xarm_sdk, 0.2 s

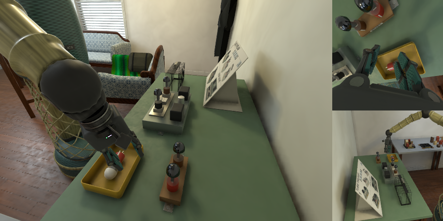R 944 -293 110, 3 30 -95, -42 -86 -29, 50. Camera 1201 -476 440, -48 69 -54, 82 57 0
arm.set_servo_cartesian([943.8, -293.5, 110.4, -163.2, 5.7, -24.0])
arm.set_gripper_position(376)

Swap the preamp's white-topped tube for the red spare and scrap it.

arm.set_servo_cartesian([957.6, -290.4, 113.5, -163.5, -1.5, -18.0])
